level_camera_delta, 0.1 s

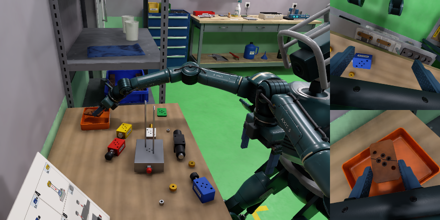R -307 587 1053, -69 71 16, 23 0 97, 49. L 284 459 575, 0 100 0, 30 0 -95, 110. Base. Camera 646, 2 48 88, 100 -3 0

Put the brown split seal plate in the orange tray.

R501528500500500500490 L500500500 B500500500
